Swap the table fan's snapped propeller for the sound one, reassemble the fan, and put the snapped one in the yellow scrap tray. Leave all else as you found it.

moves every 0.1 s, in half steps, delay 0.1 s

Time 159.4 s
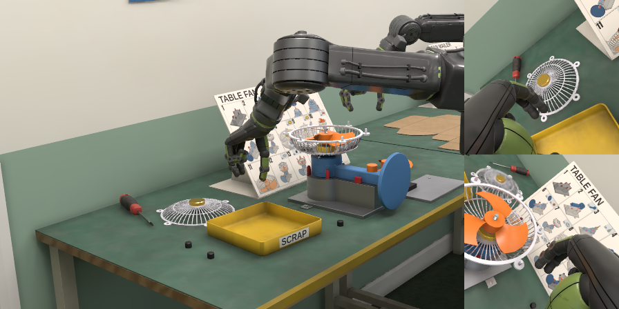C514 R586584686498600495402499521053t515510624i524579625m506579625r490541566l479539559e686539698 L506603612500600500574500432055t515488624i524419625m506419625r490459566l479461559e528531521

R572594527504506498500t500510499i499492499m500495499r500500499l500500499
R561604516t500502500i500499500m500498500r499500500l501500500e556532489
R554608507503498499500t501513498i499494499m500493499r500500499l500500499e539528489
R547608503504498498500t500499501i500503501m500501501r500499500l500500501
R540604503504498498500
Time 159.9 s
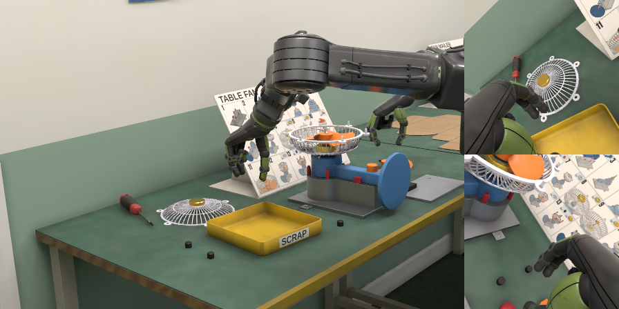C514 R603613691500600498403500522034t516523624i523572625m506572625r490540566l479539559e701548696 L506604612500600500574500432055t515488624i524419625m506419625r490459566l479461559e528531521

R525580501t499494501r500500501
R510552499
R502526497
R501506498
hold
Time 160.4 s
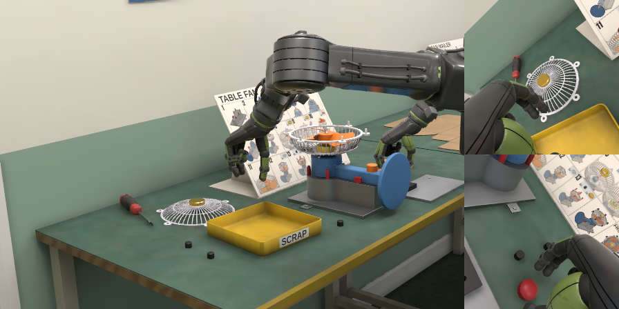C514 R606626691500600499402500522043t515517625i523576626m506576626r490540567l478539560e701553695 L506603612500600500574500432055t515488624i524419625m506419625r490459566l479461559e528531521

hold
hold
hold
R498498499
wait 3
R503512499502500501500t500507500i500494500m500494500
